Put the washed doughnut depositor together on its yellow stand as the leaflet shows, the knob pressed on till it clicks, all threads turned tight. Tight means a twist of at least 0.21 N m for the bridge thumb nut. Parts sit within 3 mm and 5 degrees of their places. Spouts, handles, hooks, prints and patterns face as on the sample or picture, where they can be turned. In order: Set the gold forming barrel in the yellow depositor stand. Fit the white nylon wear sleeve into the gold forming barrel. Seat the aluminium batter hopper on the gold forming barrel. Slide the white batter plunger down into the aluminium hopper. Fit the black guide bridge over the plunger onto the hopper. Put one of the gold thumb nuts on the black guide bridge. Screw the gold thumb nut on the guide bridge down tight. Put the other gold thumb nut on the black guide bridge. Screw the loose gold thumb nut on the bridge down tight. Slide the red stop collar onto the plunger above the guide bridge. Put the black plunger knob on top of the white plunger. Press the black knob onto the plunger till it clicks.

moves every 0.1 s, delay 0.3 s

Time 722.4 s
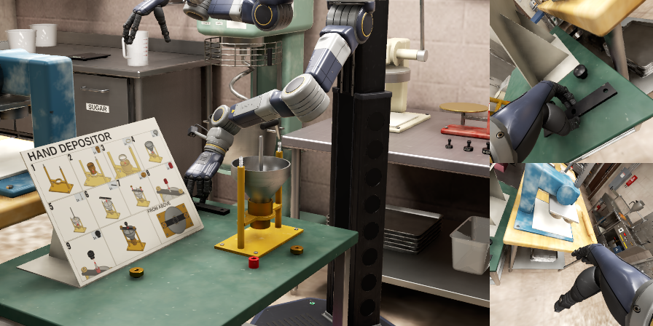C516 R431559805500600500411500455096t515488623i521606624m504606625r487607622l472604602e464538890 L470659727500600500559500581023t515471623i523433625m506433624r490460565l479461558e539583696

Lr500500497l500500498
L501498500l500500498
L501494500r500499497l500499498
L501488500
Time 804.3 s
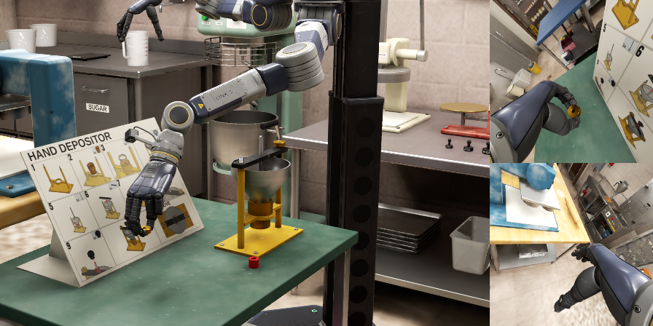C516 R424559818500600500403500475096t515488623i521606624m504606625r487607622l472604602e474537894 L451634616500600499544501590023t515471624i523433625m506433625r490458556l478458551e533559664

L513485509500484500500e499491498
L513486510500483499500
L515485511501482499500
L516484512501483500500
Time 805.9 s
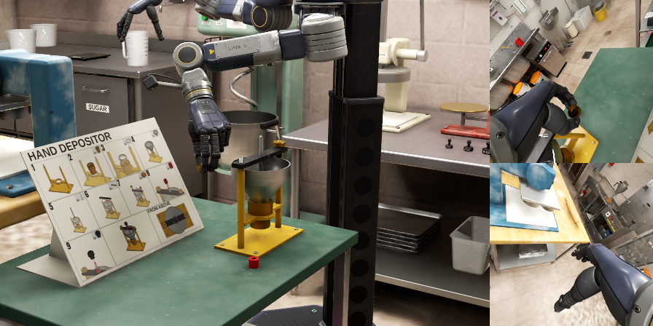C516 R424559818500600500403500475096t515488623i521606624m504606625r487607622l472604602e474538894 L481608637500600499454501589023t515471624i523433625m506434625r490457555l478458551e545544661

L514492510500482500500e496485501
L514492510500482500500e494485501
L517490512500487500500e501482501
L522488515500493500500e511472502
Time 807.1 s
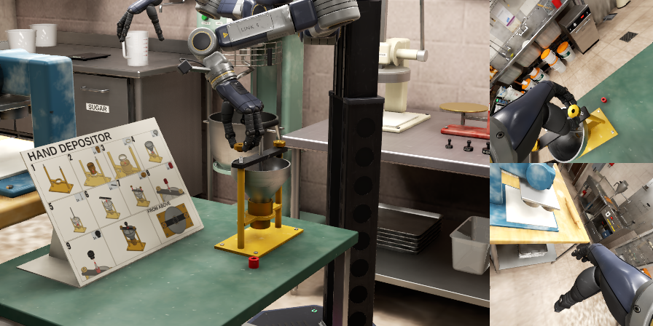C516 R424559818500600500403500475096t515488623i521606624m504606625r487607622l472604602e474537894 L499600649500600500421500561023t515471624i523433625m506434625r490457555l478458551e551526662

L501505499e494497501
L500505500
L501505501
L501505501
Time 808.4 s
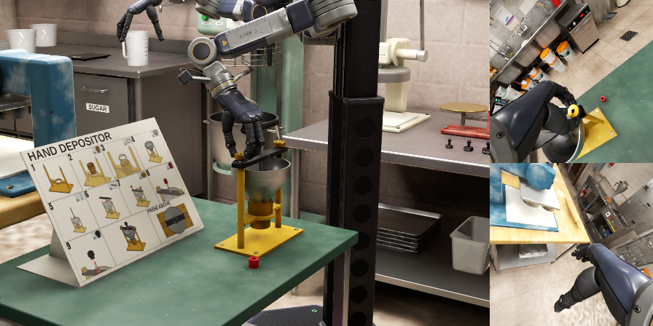C516 R424559818500600500403500475096t515488623i521606624m504606625r487607622l472604602e474537894 L499605649500600500421500561023t515471624i523433625m506433625r490457555l478458551e549525663

L501499501500515500500t502480494i499511497m499510497
L501499500500530500500i498511497m500511497e520499501
L501500500500544500500
L501500500500551501500t501480493r500500499e545504506
L500500500500551501500
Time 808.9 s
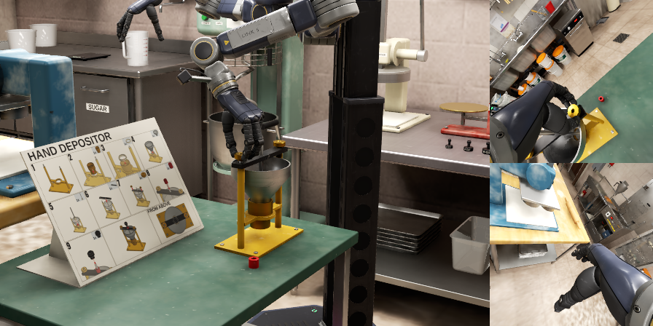C516 R424559818500600500403500475096t515488623i521606624m504606625r487607622l472604602e474537894 L499605649500600500428500569021t516470624i524434625m506434625r490457556l478458551e550524663

L500499500500550501500
L500500501500550500500
L500500501499546501500e546506520
L500499501500541501500e536508518
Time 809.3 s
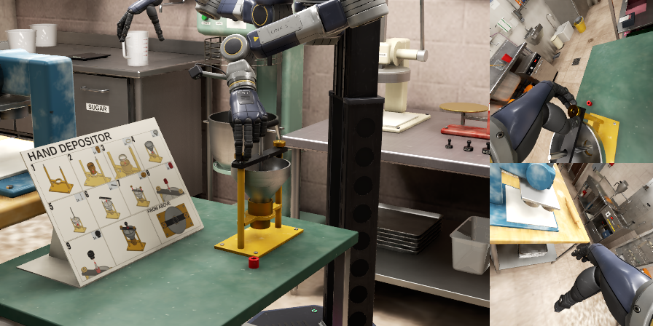C516 R424559818500600500403500475096t515488623i521606624m504606625r487607622l472604602e474537894 L499605649500600500490500600021t515470624i523435625m506434625r490457556l478458551e569525665

L499499501500534501500
L499499501500520501500
hold
hold
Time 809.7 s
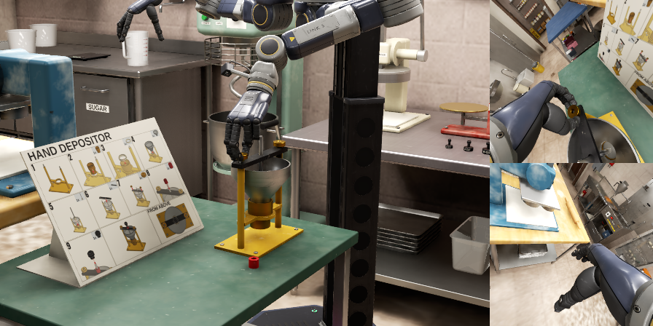C516 R424559818500600500403500475096t515488623i521606624m504606625r487607622l472604602e474537894 L500605649501600500555500583021t515471624i523435625m506434625r490457556l478458551e588525673

hold
L499499501500498500500t501485496i500506498m500506498
L500499501500497500500t500497499i500501499m500501499
L500499500500493500500t500501500i500499500m500499500
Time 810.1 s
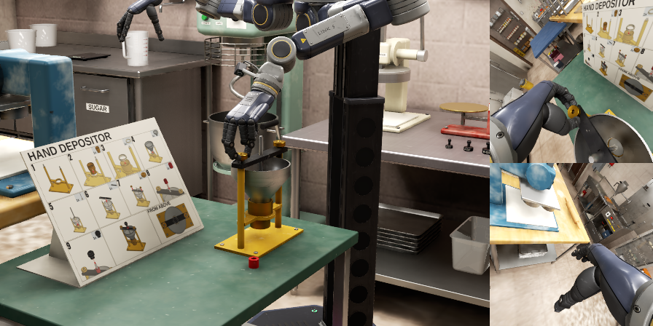C516 R424559818500600500403500475096t515488623i521606624m504606625r487607622l472604602e474537894 L500605649500600500569500572021t515471624i523436625m506435625r490457556l478458551e591524675

L501499500500486500500t500502500i499497500m500498500
L501499500500472500500t501503500i499496500m500497500
L501499500500459500500i500496500m500496500e471514480
L501499500500453500500t500503500i500498500r500500501
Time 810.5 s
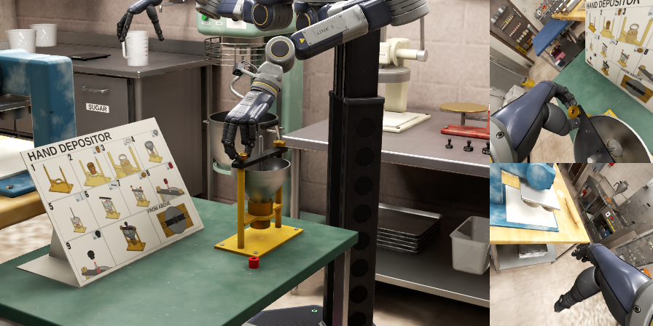C516 R424559818500600500403500475096t515488623i521606624m504606625r487607622l472604602e474537894 L499605649500600500565500576024t514473624i524435625m506434625r490457556l478458551e590525675

L501500500499452500500r500501502l500501501e452510478
L501500501499452499500t500501500
L501499501500452499500r500502506l500501504e453513485
L502499501500452499500i501499501r500500504e454509490
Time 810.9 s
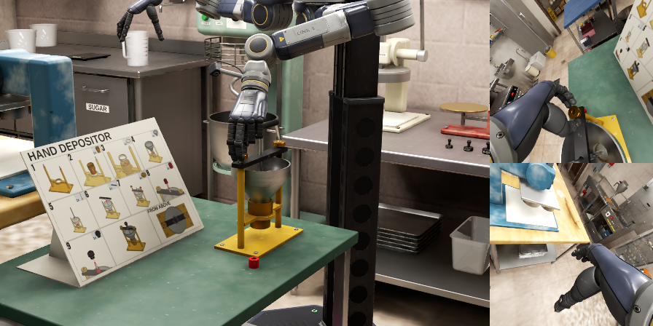C516 R424559818500600500403500475096t515488623i521606624m504606625r487607622l472604602e474537894 L499605648499600500518500598031t515476624i523430625m506430625r490457556l478458551e580531668

L502500502500453499500t500498500i501501501m500502500r500501507l501502507e457494494
L501499502500461499500t500494499i500501500m500503499l501501505e461482499
L501498501500471499500t500497500i500503500m500503500l501501504e473482501
L501499500500485500500t500496500i500505500m500505500
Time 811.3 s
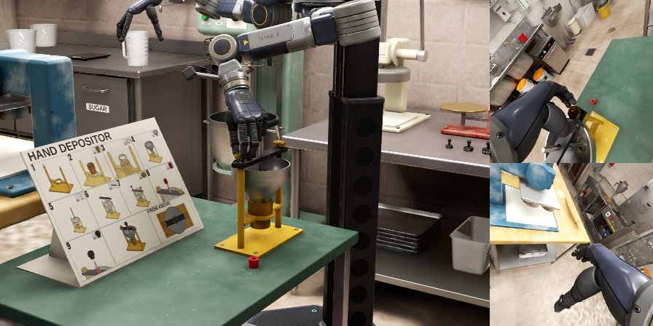C516 R424559818500600500403500475096t515488623i521606624m504606625r487607622l472604602e474537894 L500605648500600500441500581033t515477624i524430625m506429625r490459561l478460555e556534661

L501499500500497500500t500502500e495495501
L502500501500506500500t500498500i500501500m500501500
L501499501500514500500t501488497i499503498m500503498r500500498l500499498
L500500500500531500500t502479494i499507497m500507497r500500497l501500497
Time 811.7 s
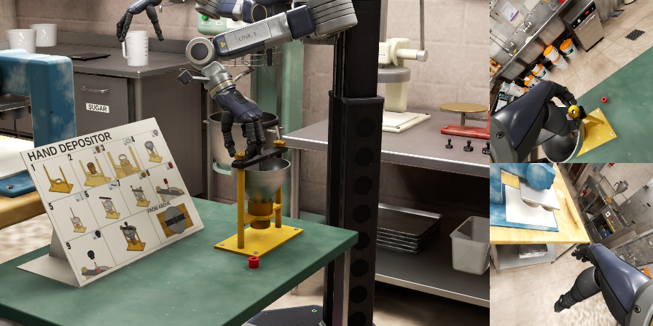C516 R423559818500600500403500475096t515488623i521606624m504606625r487607622l472604602e474537894 L499605649500600499417501556026t515473624i524433625m506433625r490459566l479461560e549529662

L501500500500546500500t502478493i499509497m500508496l501500497
L502499500500553500500i499509498m500510497r500500497l501500497e546495506
L502499500500554501500r500500497
L502499499500554501500t500480494l500500498e552492517
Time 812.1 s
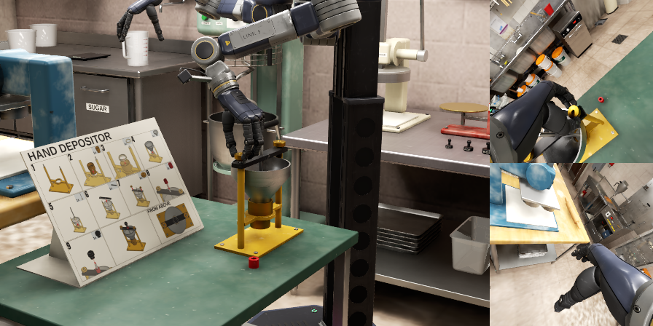C516 R424559818500600500403500475096t515488623i521606624m504606625r487607622l472604602e474537894 L499605649501600500433501574022t516471624i523435624m506434625r490459564l479461558e553527662

L501499500500552500500r500500497l500500498e554501520
L501499500500546500500
L501499500500540501500t499479493r500499497l500499498
L501499500500536501500e528504516
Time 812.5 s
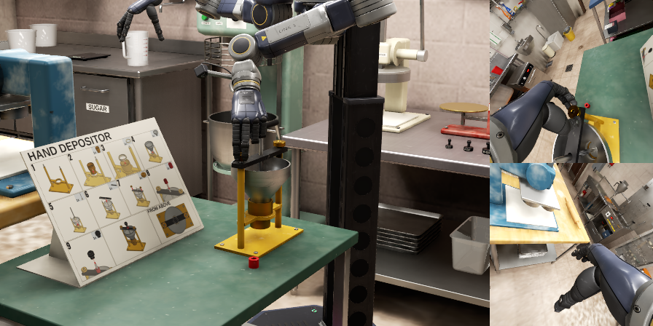C516 R424559818500600500403500475096t515488623i521606624m504606625r487607622l472604602e474537894 L500605649500600500506500600021t517471624i524436625m507435625r491460561l479461555e573523667

L501499500499523501500
Lm499509496r499499499l500499499
Lt498485495i499505498m499506497r499499499
Lt498486496i499505499l500499499
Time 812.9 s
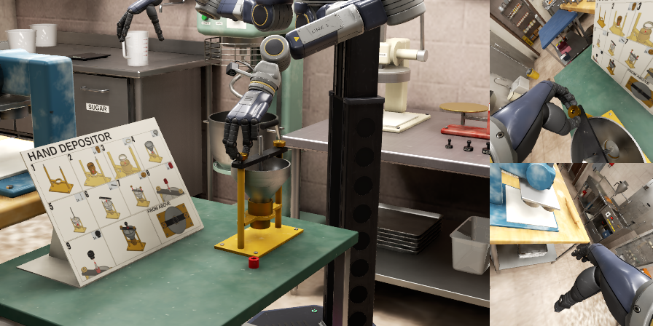C516 R424559818500600500403500475096t515488623i521606624m504606625r487607622l472604602e474537894 L500605649501600500563499578021t516471624i524436625m507435625r491459558l479460552e590525675

L501499499t498489497i499504499m500505498r500499499
Lt500496499i500502500m500502500
L501499499500498500500t501500500i500499500m500499500r500500501l500501501
L501499499500493500500t500501500i500498500m500498500r500501501
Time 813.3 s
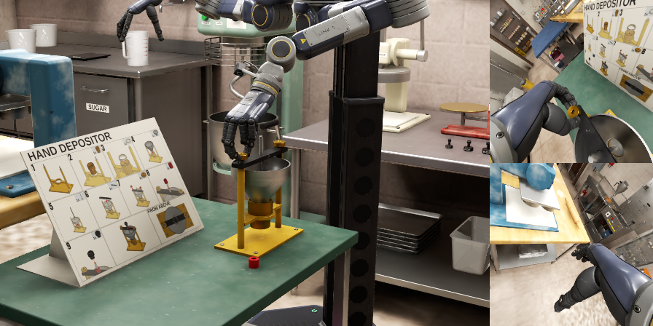C516 R424559818500600500403500475096t515488623i521606624m504606625r487607622l472604602e474537894 L500605649500600499568500573022t516471624i524435625m506435625r490458556l478459551e591526676

L501500500500488500500t500502500i500497500m500497500
L501500501500474500500t500503500i500496500m500496500
L501500501501460500500
L500499501500454500500i500499500m500499500r500500501e459512476
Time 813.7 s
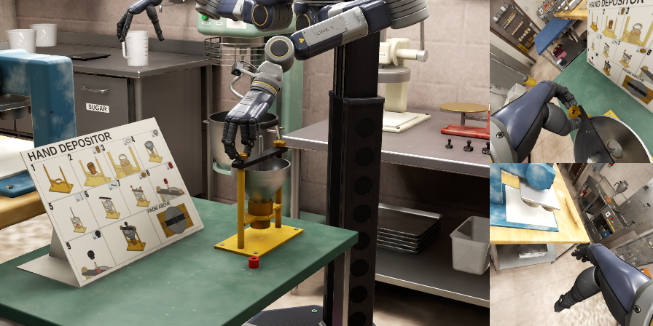C516 R424559818500600500403500475096t515488623i521606624m504606625r487607622l472604602e474537894 L500605648500600499563500578026t516474624i524434625m506433625r490458557l478460552e591526675

L500499501500452500500t499501500i500499500r500501504l501501504
L500500501499452500500m500499500l501501503e449510481
L501500501500452499500m500499500
L501499501500452499500r500500502l500500502e453507489
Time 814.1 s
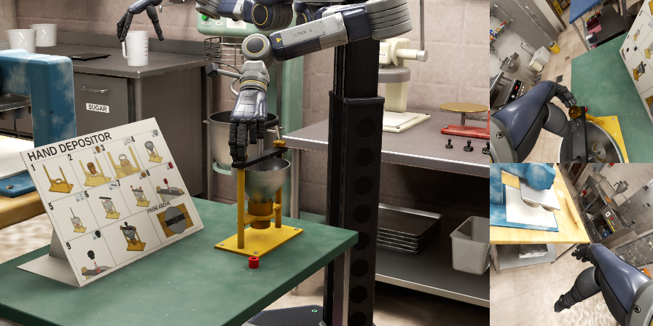C516 R424559818500600500403500475096t515488623i521606624m504606625r487607622l472604602e474537894 L500605648499600500501500600031t516476624i524430625m506430625r490459559l478460553e576533666

L501500502501453499500t499498500i500502500m500502500r500500505l500500505e454488494
L501500502500460499500t500495499r500500504l500500504e459477499
L500498501500470499500t500498500r500500503e472481501
L501498501500484500500t500496500i500504500m500504500e486490501
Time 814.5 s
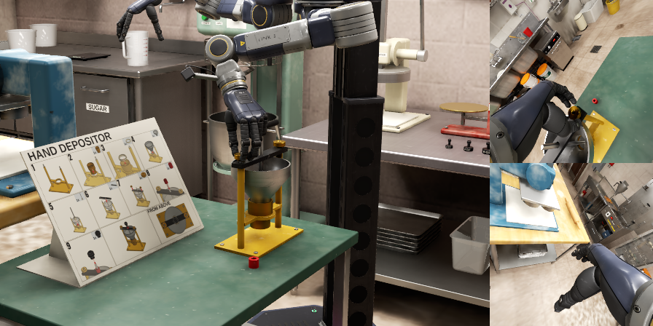C516 R424559818500600500403500475096t515488623i521606624m504606625r487607622l472604602e474537894 L500605648500600500442500582032t516477624i524430625m506429625r490460562l478461556e561536662

L502499500500496500500t500502500i500504500m500504500
L502500500500506500500i500504500m500504500
L501499501500513500500t500493498i499502499m500501499
L500499501500529501500t501483496i499505498m500505498r500500497l501500498e514489503
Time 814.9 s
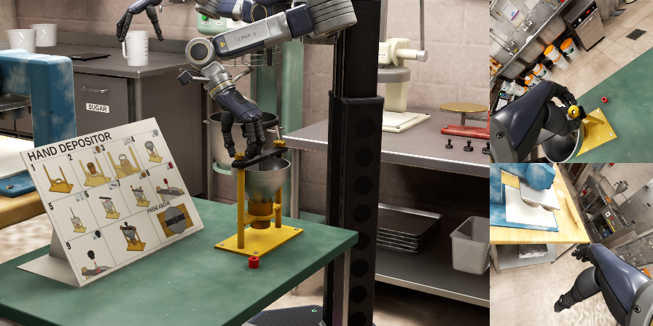C516 R423559818500600500403500475096t515488623i521606624m504606625r487607622l472604602e474537894 L500605649501600500417501555026t515473624i524433625m506433625r490460566l478461559e549529662

L500500501500545501500t501482496i499506498m500506498
L502499501500553500500t500485496m500506497r500500497l501500497e542495507
L502499500500554500500t500484495i499507498m500508497r500500497
L502499500500554500500t500482494i499509497m500509496r500500497l501500498
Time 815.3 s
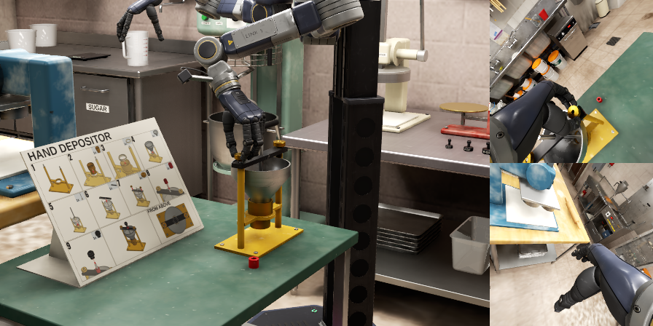C516 R424559818500600500403500475096t515488623i521606624m504606625r487607622l472604602e474537894 L499605648500600500439500579022t516472624i523436625m506435625r490460564l479461558e553526662

L502499500500554501500t500481494r500500497l500500498e557504520
L502499500499548501500r500500497l500500498
L502499500499541501500l500500498e536504519
L501499499500536500500r500499497l500499498e528502516
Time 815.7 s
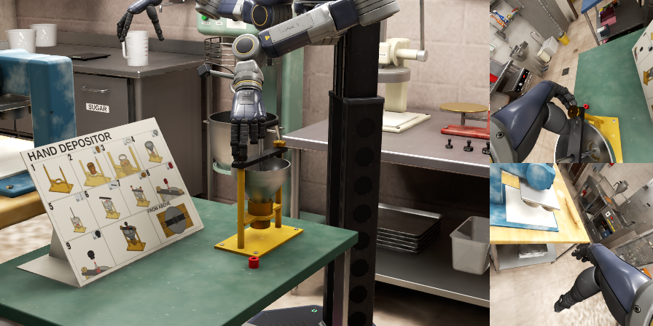C516 R424559818500600500403500475096t515488623i521606624m504606625r487607622l472604602e474537894 L499605649501600501524499597021t517471624i524436624m506435624r490460560l479461555e579524669

L501498499500523501500
hold
Lt499481494r499499499l500499499
hold
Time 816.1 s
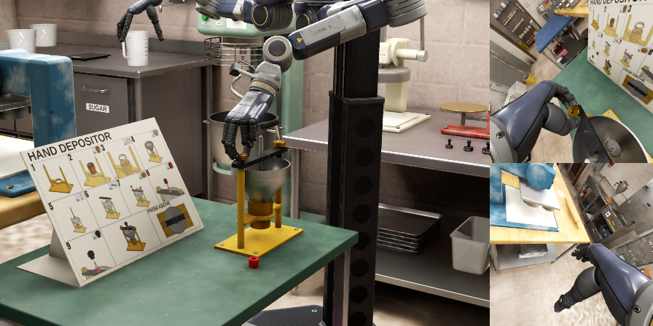C516 R424559818500600500403500475096t515488623i521606624m504606625r487607622l472604602e474537894 L500605649501600500567500575021t517471624i524436624m506435624r491459558l479460553e590525674

Lt499485495i499507498m500507497
L501499499500499500500t500494498i499503499m500503499
L501499499500497500500t500501500i500499500m500499500r501501500l500501501
L501499499500493500500t500502500i500498500m500498500
L501499500500488500500t500502500i500497500m500497500
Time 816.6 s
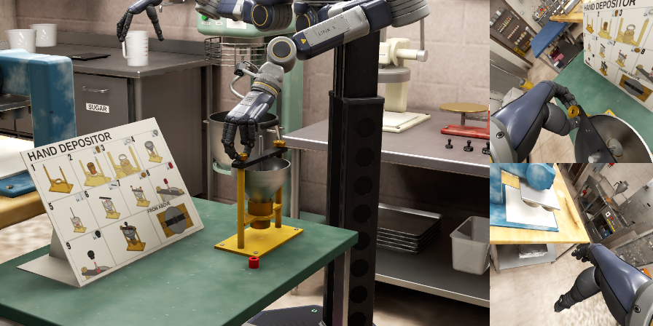C516 R424559818500600500403500475096t515488623i521606624m504606625r487607622l472604602e474537894 L500605649500600500568500573022t516472624i524436624m506435624r490458556l478459552e591525676

L501500501500475500500i500497500m500497500
L501500501500461500500t500501500m500499500
L500499501500453500500e459513476
L500500501500452500500t500501500m500499500r500500502l501500502
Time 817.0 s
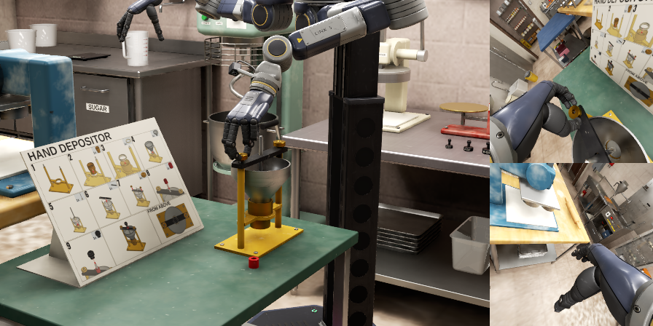C516 R424559818500600500403500475096t515488623i521606624m504606625r487607622l472604602e474537894 L500605648500600500557500582027t517475624i524433624m506432624r491459557l478460552e590527674

L500500501499452499500m500499500e450511480
L501500501500452499500
L501499502500452499500e454507489
L501500502501453499500t499499500i500500501m500501501r499501507l500501505e454488494
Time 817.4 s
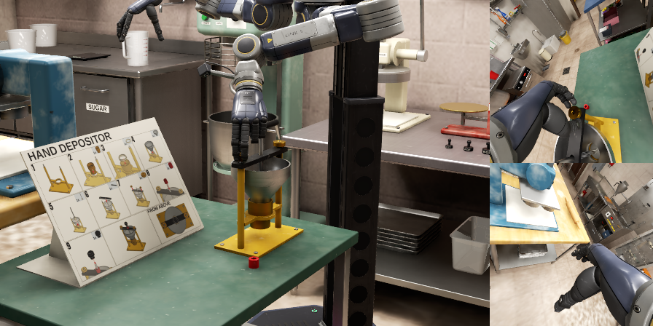C516 R424559818500600500403500475096t515488623i521606624m504606625r487607622l472604602e474537894 L500605648499600500493500600030t516476624i524432625m506431624r491459558l478460553e576533666

L501500502500460499500t499496499i499500500m500501500e459477499
L501499501500470499500t500489498i499504499m500504499r499500503l500500502e470479502
L501498501500484500500t501483496i499508498m500507498r500499497l501500497
L501498500500496500500t502480494i499509498m500508497r500500497l501499497
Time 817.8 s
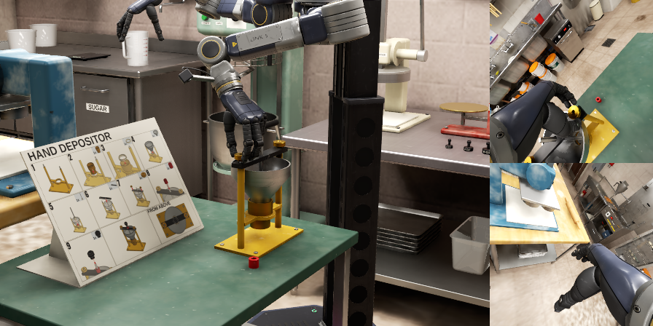C516 R424559818500600500403500475096t515488623i521606624m504606625r487607622l472604602e474537894 L500605648500600500430500571030t516476624i524431625m506431625r490460563l479461557e556534661

L502499500500505500500m499508497r500500497l501499498
L502499500500513500500t502481494i499509498m499509497r500500497l500500498e505493501
L502499500500529500500l500500498
L502499500500545500500r500499497l500500498
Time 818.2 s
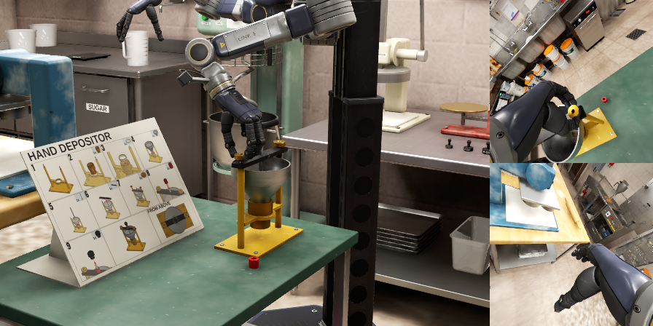C516 R424559818500600500403500475096t515488623i521606624m504606625r487607622l472604602e474537894 L499605649501600500419501558022t515471623i523434624m506434624r490460561l479460556e549528662

L502499500500553501500t501480494l500499498e543496507
L502499499500555501500
L502499500500556500500m500507498r500499498l500499498
L501499500500555500500e557502520
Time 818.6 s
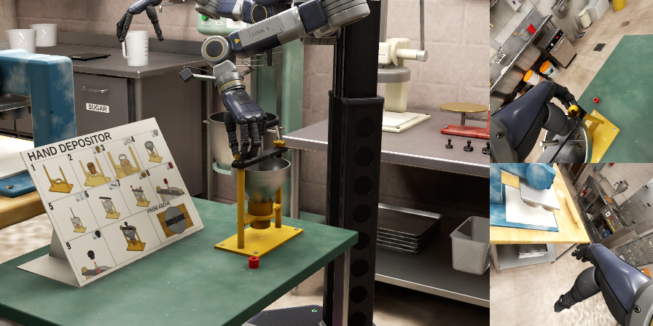C516 R424559819500600500403500475096t515488623i521606624m504606625r487607622l472604602e474537894 L499605649500600500464500593021t516471624i524435625m505435624r490459558l478460553e561525664

L501499500499549500500
L501499500499542501500t499480493r499498499e537502519
L501499500500536501500e528503516
L500499499500523501500
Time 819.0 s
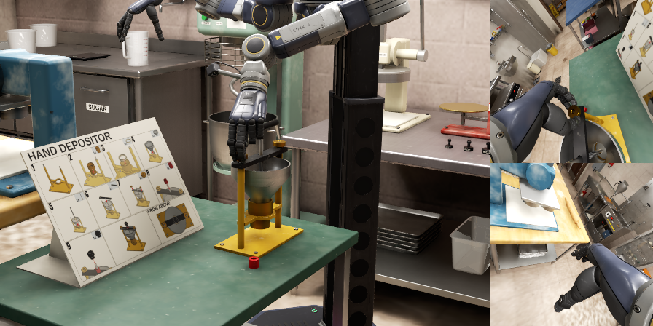C516 R424559818500600500403500475096t515488623i521606624m504606625r487607622l472604602e474537894 L500605649501600501532499595021t517471624i524435625m505435624r490458556l478459551e579524669

L500499499499510501500
hold
hold
L500499499500499501500t499484495i499506498m500506498
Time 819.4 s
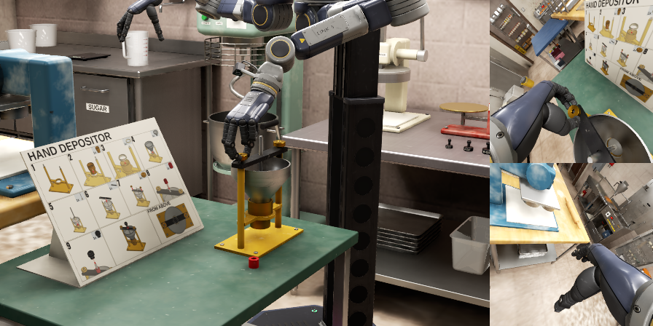C516 R424559818500600500403500475096t515488623i521606624m504606625r487607622l472604602e474537894 L500605649500600500568500573021t516471624i524435625m505434624r490457556l478458551e591525675

L501499499500497501500t500494498i500502499m500502499
L501499499500493500500t500501500i500499500m500499500
L500499499500487500500t500502500i500498500m500498500
L500499500500473500500t500502500i500497500m500497500
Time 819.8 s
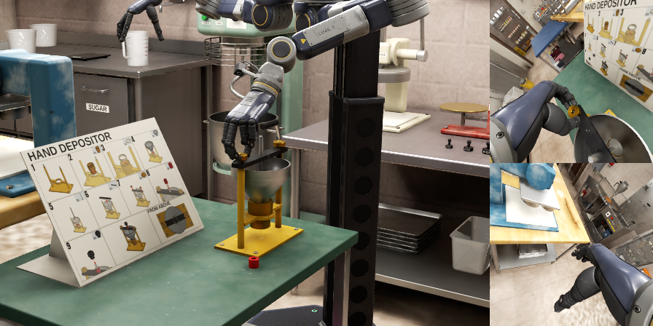C516 R424559818500600500403500475096t515488623i521606624m504606625r487607622l472604602e474537894 L500605649500600500568500574021t516471624i524435625m505434624r490457556l478458551e591525675

L501500501500460500500t500501500i500497500
L500499501499454500500e458512476
L500499501500452500500i499500500
L500499501500452499500t501500499i500501500e449510481
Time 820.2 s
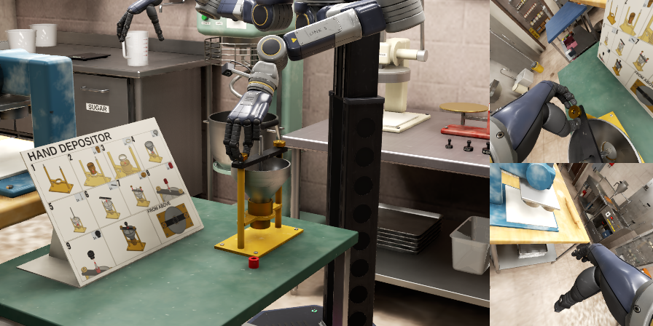C516 R424559818500600500403500475096t515488623i521606624m504606625r487607622l472604602e474537894 L500605648500600500534500594028t515475624i524432625m506431625r490457556l478458551e585530670

L500500501500452499500
L501500502500452499500e452505490
L501500502500454499500t500502501i500498501m501499501r501503510l501503509e454487495
L501499501500461499500t500496500i499500500m501501500l501502508e462479499
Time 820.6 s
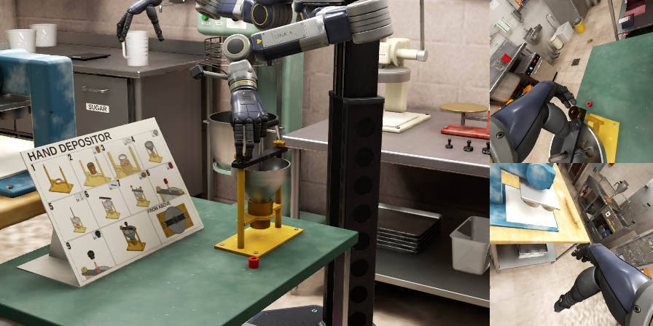C516 R424559818500600500403500475096t515488623i521606624m504606625r487607622l472604602e474537894 L500605648500600500473500596030t516476624i524432625m506431625r490457556l478458551e570534664

L501499501500471500500t500489498i499504499m500505498r500501505l501501504e472481502
L501499501500485500500t501482496i499509498m500509497r500500497l501499498
L501499501500497500500t499503501i500502501m500503501r500500502l500500501
L502499500500506500500t500499500i500499500m500500501r500500503
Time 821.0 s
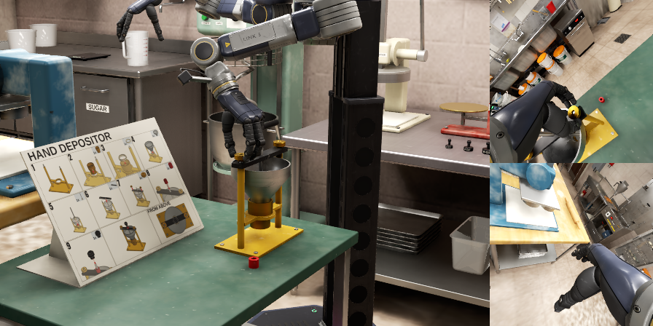C516 R424559818500600500403500475096t515488623i521606624m504606625r487607622l472604602e474537894 L500605648501600500421501562029t516475624i523431625m506431625r490460564l479461558e552531661

L502499500500515500500t501489498i499503499m500504499r500500501l500500501
L501500501500531500500t502479494i499507498m500507497r500500497l501500497e515487503
L501500500500546500500i499507498l501500497e532491504
L502499500500553500500t501479493i499509498m500510497r500500497
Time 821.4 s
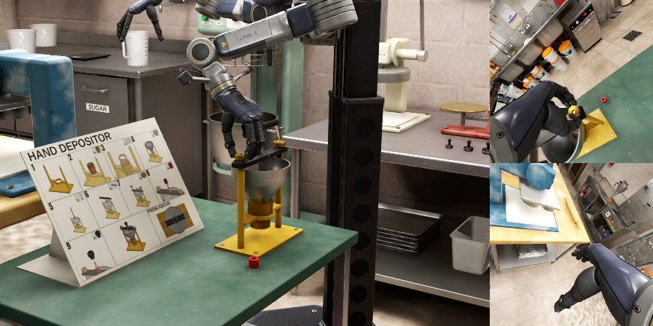C516 R424559818500600500403500475096t515488623i521606624m504606625r487607622l472604602e474537894 L500605648500600499421501561025t515473624i523434625m506434625r490460565l479461559e549528662

L502499500500555500500r500500497l500500498
L502499499500555500500l500500498
L502499500500554501500t499479493r500500497l500499498e558504521
L501499500500548501500m499509496l500499498
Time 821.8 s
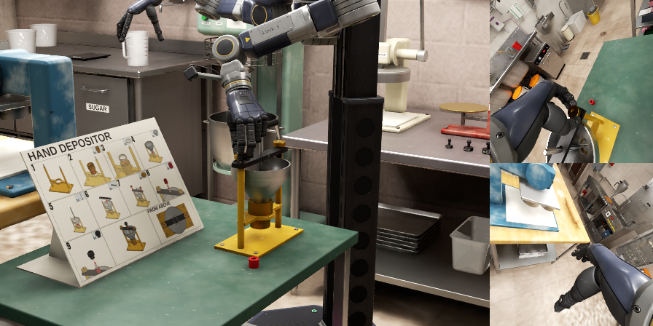C516 R424559819500600500403500475096t515488623i521606624m504606625r487607622l472604602e474537894 L499605649500600500476500597021t517471624i523435625m506434625r490460561l479461556e562524664

L501499500500541501500e535504518
L501499500500535500500r499499498l500499498e526504514
L501499499499522501500
hold
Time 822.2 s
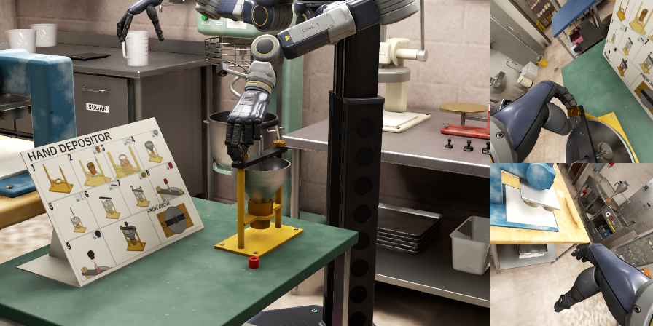C516 R424559818500600500403500475096t515488623i521606624m504606625r487607622l472604602e474537894 L500605649500600500548499588021t517471624i523435625m506435625r491460558l479460553e584524671

Lt498480493r500498499l500499499
hold
Lt498484495i500506498m500507497r500499500
L501499499500499500500t499495499i500502500m500502500r500501500
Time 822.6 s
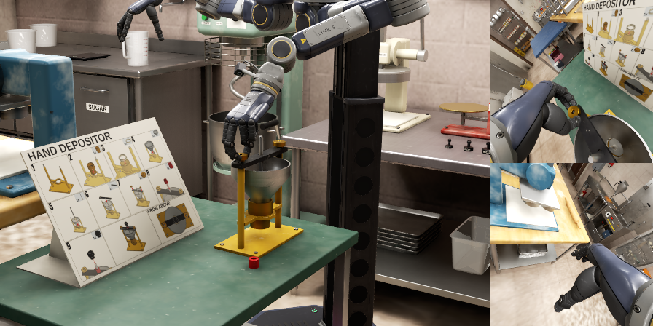C516 R424559818500600500403500475096t515488623i521606624m504606625r487607622l472604602e474537894 L500605649500600500569500573021t517471624i523435625m506435625r490459557l478459551e591525675

L501499499500497500500t500501500i500499500m500499500l500501501
L501499499500493500500t500502500i499498500m500498500r500501500
L501500500500487500500t500502500i500496500m500497500
L501500501500473500500t500502500m500497500
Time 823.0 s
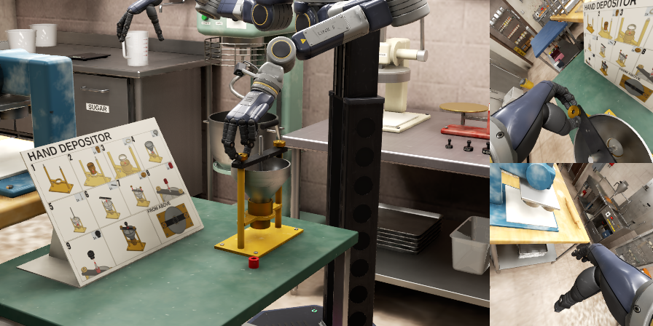C516 R424559818500600500403500475096t515488623i521606624m504606625r487607622l472604602e474537894 L500605649500600500567500574023t517472624i523435625m506434625r490459556l478458551e591525675

L501500501500459500500i500498500e471513480
L500499500499453500500t500502500r500501502l501500501
L499499501499452500500t499502500i500499500m500499500l500500503e452510477
L500499501500452500500t499501500
